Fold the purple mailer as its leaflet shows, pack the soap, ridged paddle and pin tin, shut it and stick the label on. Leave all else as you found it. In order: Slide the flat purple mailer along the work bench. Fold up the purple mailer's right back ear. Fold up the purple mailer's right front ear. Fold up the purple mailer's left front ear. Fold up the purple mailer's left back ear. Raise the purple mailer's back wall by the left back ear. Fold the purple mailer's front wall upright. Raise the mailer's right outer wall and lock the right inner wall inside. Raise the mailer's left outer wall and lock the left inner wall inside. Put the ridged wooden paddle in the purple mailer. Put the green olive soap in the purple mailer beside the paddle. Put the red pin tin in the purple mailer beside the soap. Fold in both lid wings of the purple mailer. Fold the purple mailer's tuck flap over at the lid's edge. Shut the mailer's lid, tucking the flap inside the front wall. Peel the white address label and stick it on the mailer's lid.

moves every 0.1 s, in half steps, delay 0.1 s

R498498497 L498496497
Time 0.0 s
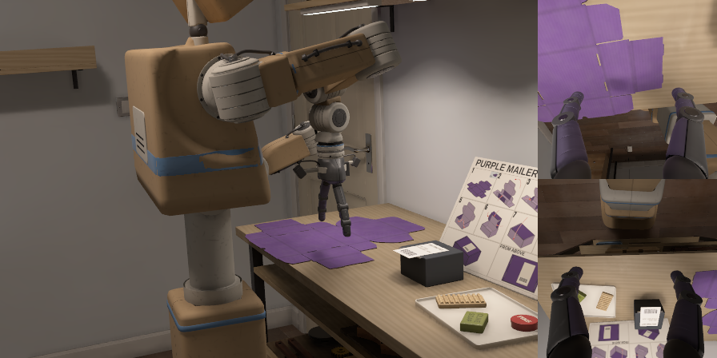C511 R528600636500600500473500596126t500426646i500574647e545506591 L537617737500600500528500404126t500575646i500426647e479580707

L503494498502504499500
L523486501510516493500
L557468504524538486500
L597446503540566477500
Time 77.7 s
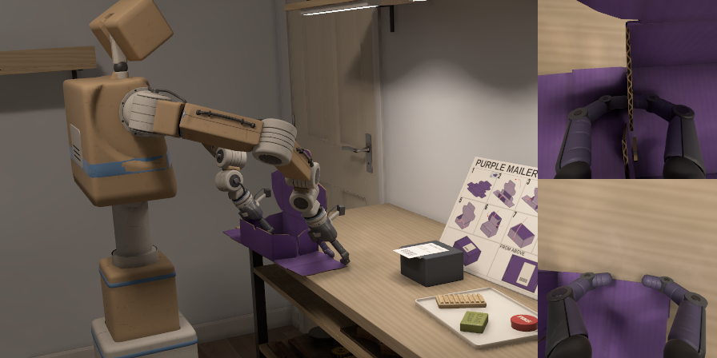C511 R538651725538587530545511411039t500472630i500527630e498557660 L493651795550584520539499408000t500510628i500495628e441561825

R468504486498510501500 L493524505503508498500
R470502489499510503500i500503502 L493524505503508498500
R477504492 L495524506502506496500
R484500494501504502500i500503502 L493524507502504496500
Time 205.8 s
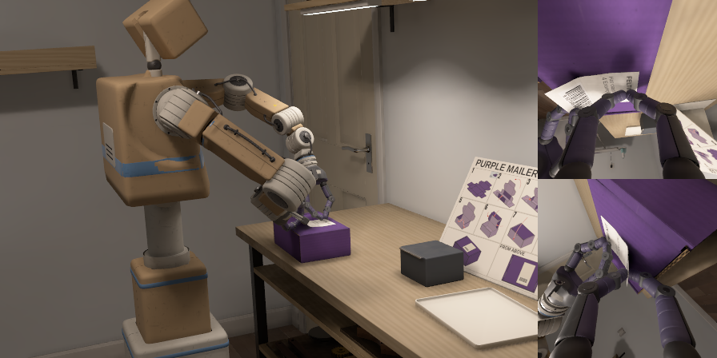C511 R513625746536548580440578480000t500494646i500507646e504577636 L532628759522589460594492534000t500505645i500492646e473538812

Lt500496498i500507498
L497496502t500491496i500514495
L494486502t500488494i500518491
L482484495i500518491
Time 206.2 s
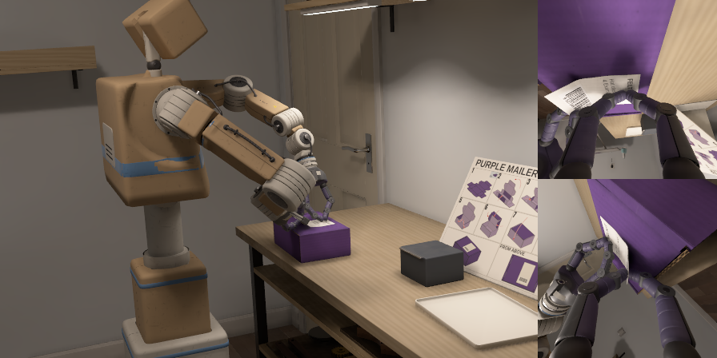C511 R514626746536548580440578480000t500494646i500507646e504577637 L532627759522589460594492534000t500504645i500493646e473537813

L470492492t500488494i500518491
L477506494
L490518500
L497514499t500487494i500518491
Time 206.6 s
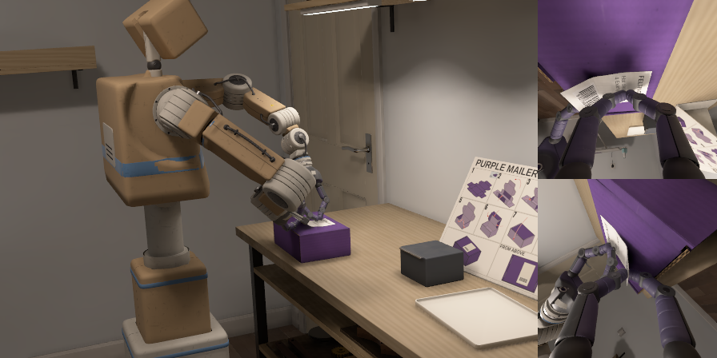C511 R513625746536548580440578480000t500494646i500507646e504577636 L528628758522589460594492534000t500504645i500493645e472538814

L497504502
L497494502e504494495
L494486502e502488499
R499498503498500501500 L482484495i500519491e499486506
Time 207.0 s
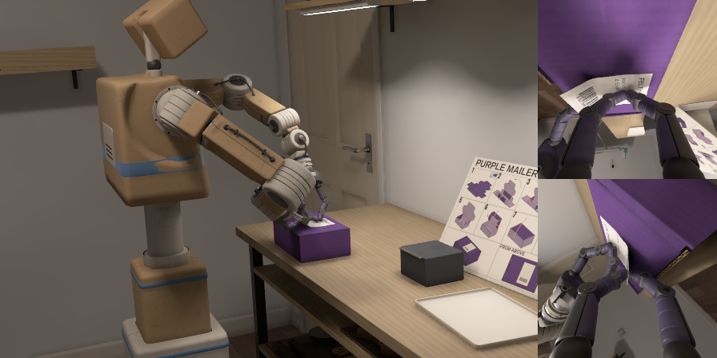C511 R514625746536548580440578480000t500494646i500507646e504577637 L528627758522589460594492533000t500504645i500493646e472536814

R501498502499500503500 L470492492t500488494
L477510494
L490520500
L496518501
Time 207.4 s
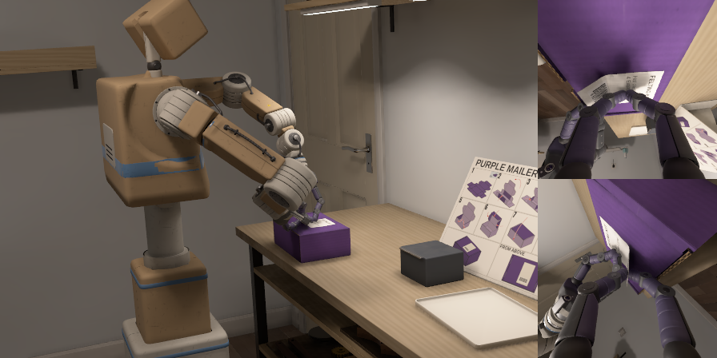C511 R514626747535549580439577480000t500494646i500507646e504577637 L524628757522589459594492533000t500504645i500493645e472536816

Ri500491496
Rt500507497i500490495
Rt500508496i500488494
Rt500505498i500493497
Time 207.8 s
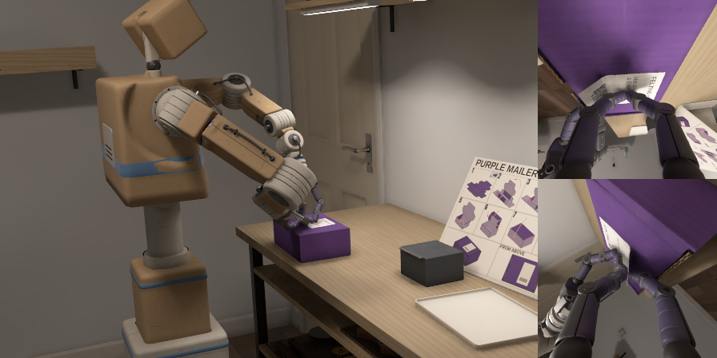C511 R514626747535549580439577480000t500494646i500507646e505576637 L524628757522589459594492533000t500504645i500493645e472536816

hold
Rt500503499i500495498
Rt500501499i500498499
Rt500499500i500501500
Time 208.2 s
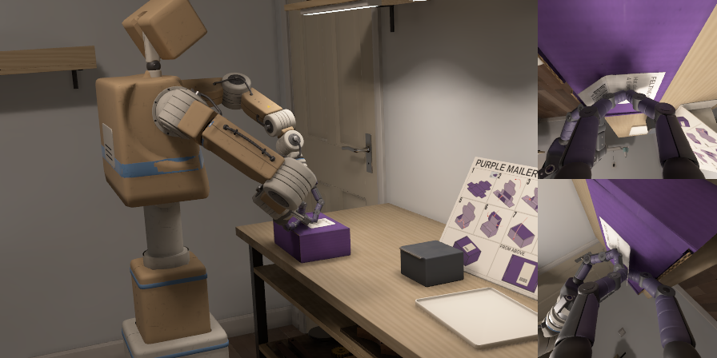C511 R514626747535549580439577480000t500494646i500507646e505576637 L524628757522589459594492533000t500504645i500493645e472536816

Rt500497500i500503500
Rt500495500i500505500
Rt500492500i500509500
Ri500509500
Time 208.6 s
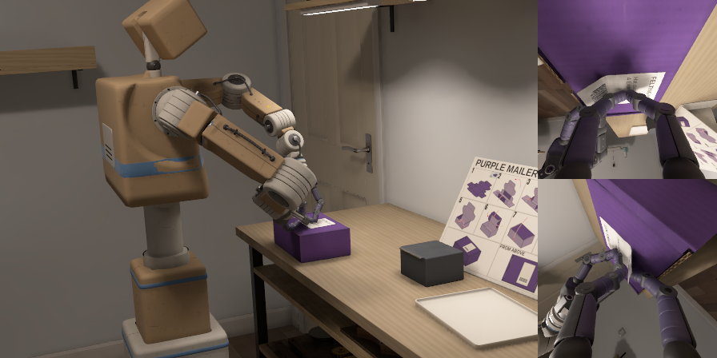C511 R514625747535549580439577480006t500489646i500511646e505576637 L524628757522589459594492533000t500504645i500493645e472536816

Ri500508500
Ri500508501
Ri500508501
Ri500508502
Ri500508502
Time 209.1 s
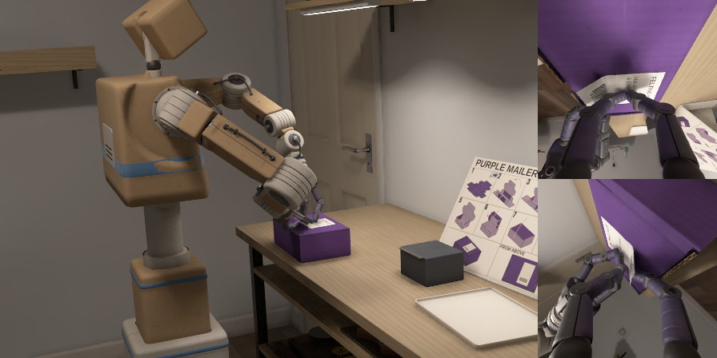C511 R514625747535548580439577480013t500485646i500514645e505576637 L524628757522589459594492533000t500504645i500493645e472536816

Ri500509502
Ri500509502
R492502498
R488500496i500509502
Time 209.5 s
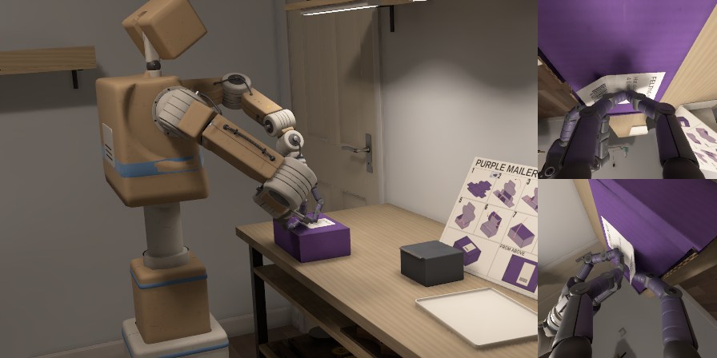C511 R514625747535548580439577480014t500485646i500515646e505576637 L524628757522589459594492533000t500504645i500493645e472536816

R485500496i500509503
R485500496
R479500495
R475498493
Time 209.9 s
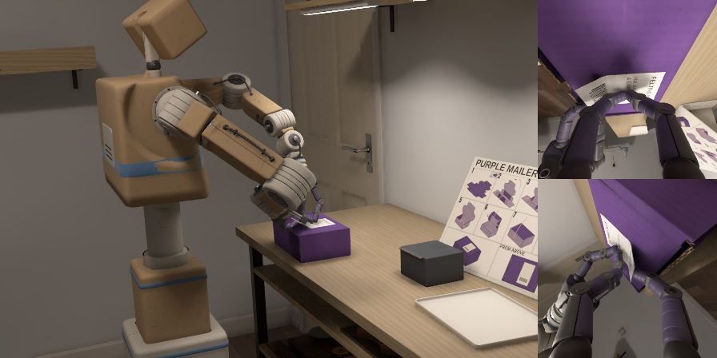C511 R512624746535548580439577480016t500485646i500517647e504577636 L524628757522589459594492533000t500504645i500493645e472536816

R471494486
R467486477i500501500
R472480456i500494499e488488462
R483472437i500492498
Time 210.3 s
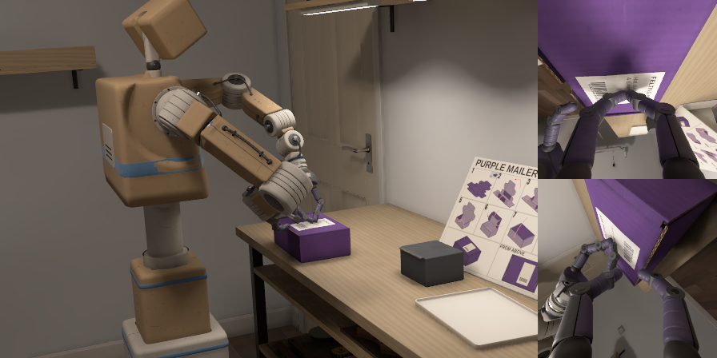C511 R506623742535549580439577480022t500485646i500523648e501578631 L524628757522589459594492533000t500504645i500493645e472536816

R502464426500496500500
R519458421500490500500
R537452423500486500500
R547448424500484500500
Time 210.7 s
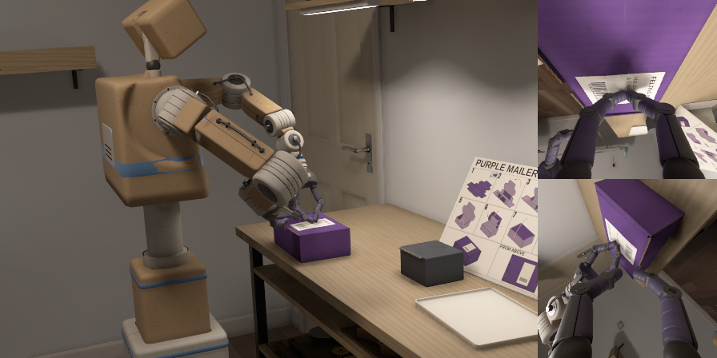C511 R508615726532549581440577477015t500485646i500516647e498562614 L524628757522589459594492534000t500504645i500493645e472536816

R543456436500486500500
R535466449499488503500
R521480474
hold
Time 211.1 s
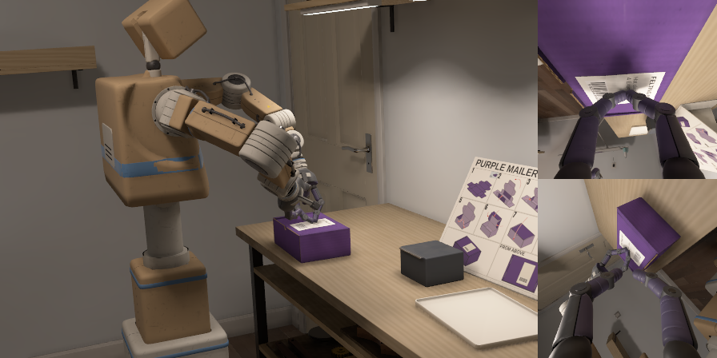C511 R516607714524549584442577472014t500485646i500516647e492549604 L524628757522589459594492534000t500504645i500493645e472536816

R498496501
hold
L497510502
L497500502
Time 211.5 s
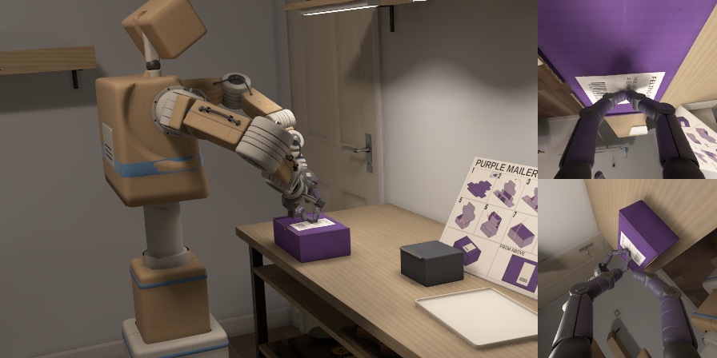C511 R516607713523549584442576472014t500485646i500516647e492549603 L524628757522589459594492533000t500504645i500493645e472536816

L494488502
L482486498
L469490494
L473506497
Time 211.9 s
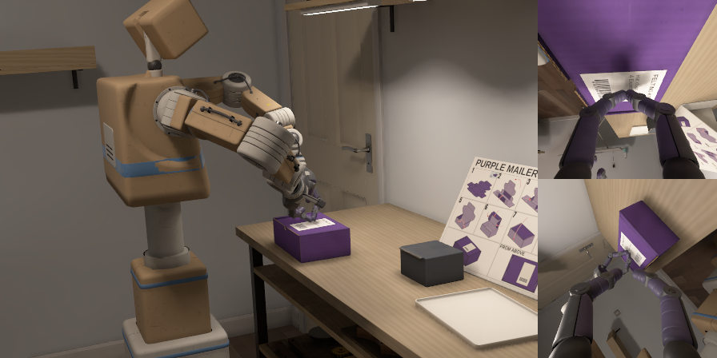C511 R517607713523549584442576472014t500485646i500516647e492549603 L522627756522589460594492534000t500504645i500493646e471535818

L487518499
L497514502
hold
L498496501500498500500
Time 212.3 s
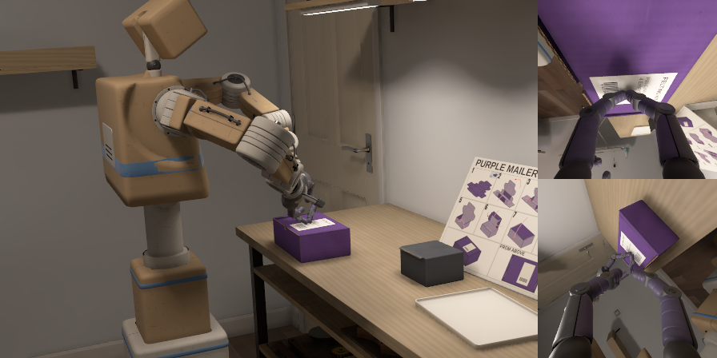C511 R516607713523549584442576472014t500485646i500516647e492549603 L520628756522589459594492534000t500504645i500493646e471536818

L496486501
L483484497
L471494493
L477508494
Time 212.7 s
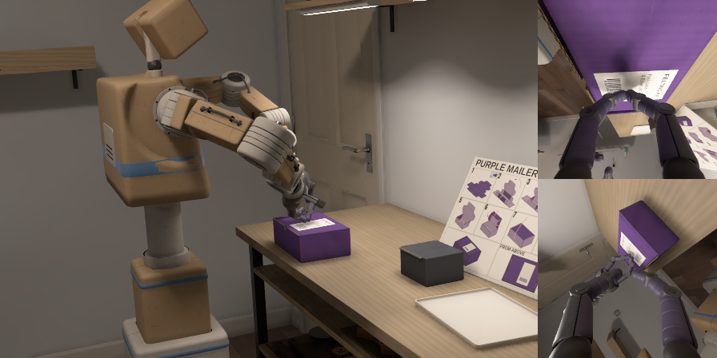C511 R517607713523549584442576472014t500485646i500516647e492549603 L518627755522589460594492535000t500504645i500493646e470535819

L489518498
L496514501
L497506502
L497496502
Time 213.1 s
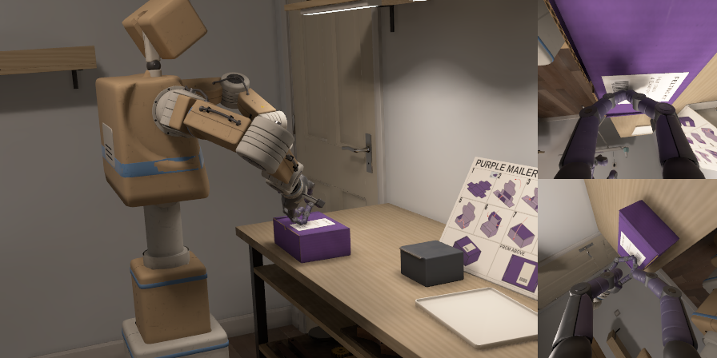C511 R516607713523549584442576472014t500485646i500516647e492549603 L517628755523589459594492535000t500504645i500493646e470536820

L494486502
L483484497
L471492493
L477508494
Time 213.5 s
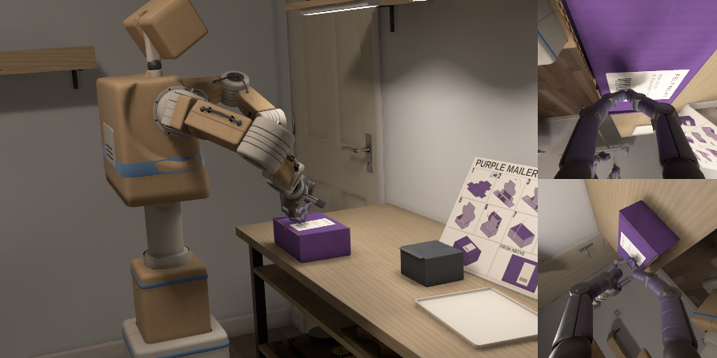C511 R517607713523549584442576472014t500485646i500516647e492549603 L514627754522589460594492534000t500504645i500493646e470535821

L489518498e503510493
L496514501
hold
hold
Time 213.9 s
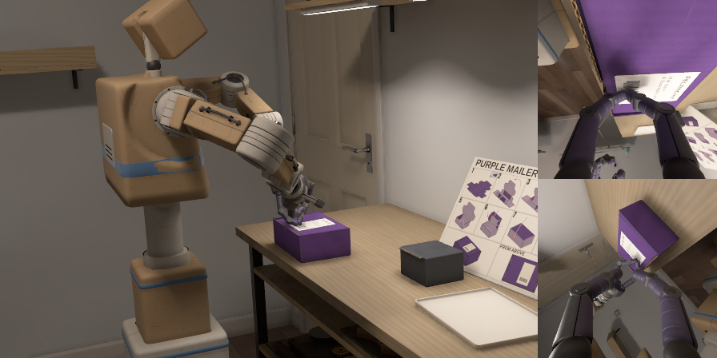C511 R516607713523549584442576472014t500485646i500516647e492549603 L513628753523589459594492534000t500504645i500493646e470535820

hold
Rt500494500i500505500 L499488503i500518491
Rt500482500i500517500 L497468507t500498497i500508495
Ri500517500 L492450520t500516501i500489500
L482448541t500524501i500476501
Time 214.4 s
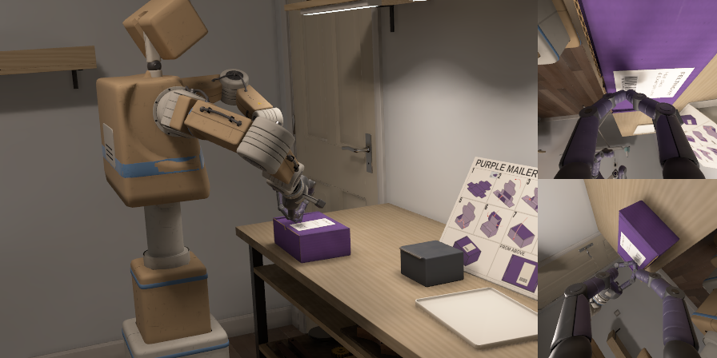C511 R517607713523549584442576472040t500471646i500527647e492549603 L513623755522589460594492535000t500507645i500493645e469532822

L476452563i500474502
L469460578t500517500
R498498501 L464464586e451466566
L464468586
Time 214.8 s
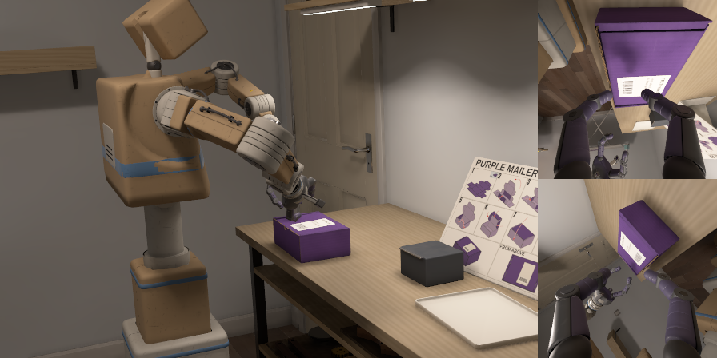C511 R517607713523549584442576472050t500467646i500533647e492549603 L507615770523589460593492535047t500532646i500468647e460524836

L467468582
L465468580
L470470572
L476478553
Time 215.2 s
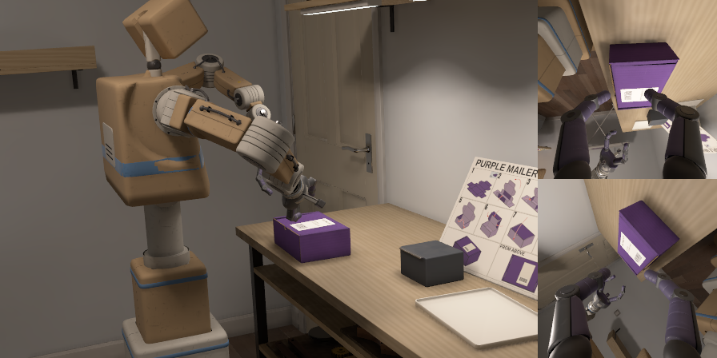C511 R517607713523549584442576472050t500467646i500533647e492549603 L500608787523589460593492535050t500533646i500467647e447520848

L487488531
L495494511
hold
hold
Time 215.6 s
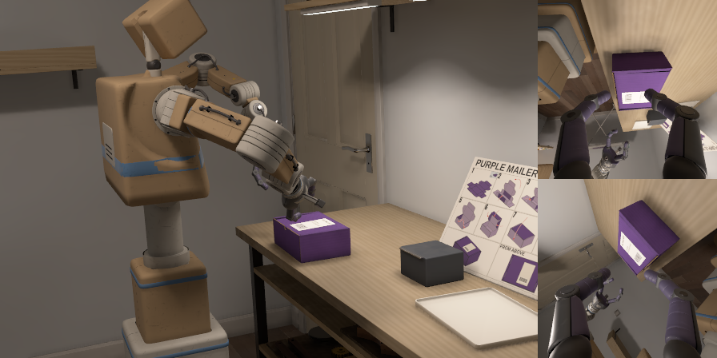C511 R517607713523549584442576472050t500467646i500533647e492549603 L499607791522589460594492534050t500533646i500467647e444519850

hold
L497498499
hold
hold
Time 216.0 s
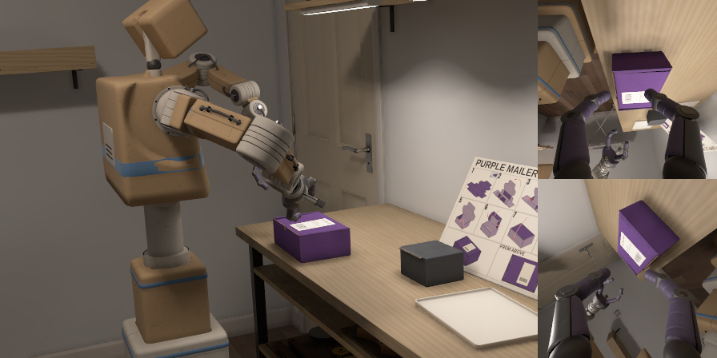C511 R517607713523549584442576472050t500467646i500533647e492549603 L499607791522589460594492534050t500533646i500467647e444519850

hold
hold
hold
hold
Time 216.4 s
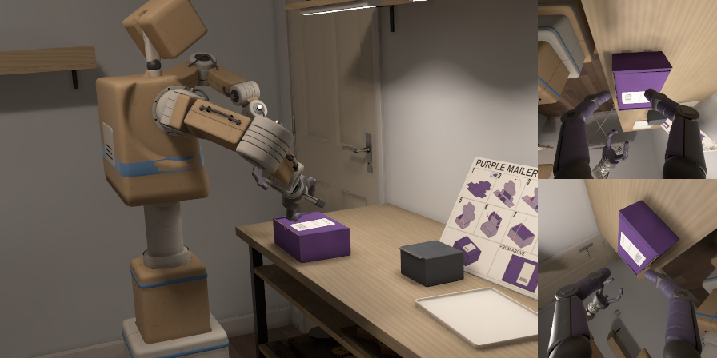C511 R517607713523549584442576472050t500467646i500533647e492549603 L499607791522589460594492534050t500533646i500467647e444519850

done
